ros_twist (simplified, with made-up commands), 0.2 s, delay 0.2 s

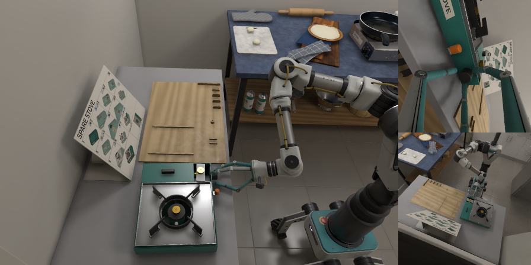R 700 -92 39, 93 -13 -34, 14 -72 67, 45, tips 0 -29 199, 25 15 199, -25 14 200. Base. Camera 853 485 963, -9 -66 -75, -100 9 4

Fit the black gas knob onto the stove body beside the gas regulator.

twist: {linear: {x: -0.153, y: 0.007, z: 0.136}, angular: {x: 0.00, y: 0.00, z: 0.00}}
gripper: {position: 0.050}
thumb: {thumb_x: 0.000, thumb_y: 0.000, thumb_z: 0.000}
index: {index_x: -0.049, index_y: -0.021, index_z: -0.008}
middle: {middle_x: 0.000, middle_y: 0.000, middle_z: 0.000}
cmd_vel: {linear: {x: 0.000, y: 0.000}, angular: {z: 0.00}}
